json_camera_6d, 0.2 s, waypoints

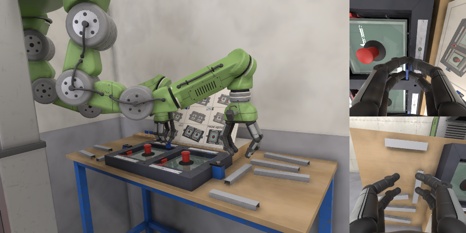R 200 103 729, 7 99 16, -83 -3 55, 32, tips 18 -24 147, 18 24 146, -18 24 147, -18 -24 147. L -43 109 1103, 6 99 16, 65 -16 75, 0, tips 18 7 146, 18 -6 146, -18 -10 146, -18 8 146. Base. Camera 351, -7 -99 -16
{"right": {"position": [0.200, 0.103, 0.729], "rotation": [-0.549, 0.169, -0.819, -0.833, -0.030, 0.552], "gripper": 0.032, "thumb": [0.018, -0.024, 0.147], "index": [0.018, 0.024, 0.146], "middle": [-0.018, 0.024, 0.147], "ring": [-0.018, -0.024, 0.147]}, "left": {"position": [-0.043, 0.109, 1.103], "rotation": [-0.761, -0.056, 0.646, 0.645, -0.163, 0.746], "gripper": 0.000, "thumb": [0.018, 0.007, 0.146], "index": [0.018, -0.006, 0.146], "middle": [-0.018, -0.010, 0.146], "ring": [-0.018, 0.008, 0.146]}, "base": [0.000, 0.000, 0.000]}

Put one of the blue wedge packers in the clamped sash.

{"right": {"position": [0.200, 0.103, 0.729], "rotation": [-0.549, 0.165, -0.820, -0.833, -0.030, 0.552], "gripper": 0.031, "thumb": [0.018, -0.024, 0.147], "index": [0.018, 0.023, 0.146], "middle": [-0.018, 0.023, 0.147], "ring": [-0.018, -0.024, 0.147]}, "left": {"position": [-0.042, 0.120, 1.104], "rotation": [-0.767, -0.056, 0.639, 0.639, -0.158, 0.753], "gripper": 0.000, "thumb": [0.018, 0.004, 0.145], "index": [0.018, -0.002, 0.144], "middle": [-0.018, -0.005, 0.144], "ring": [-0.018, 0.003, 0.144]}, "base": [0.000, 0.000, 0.000]}
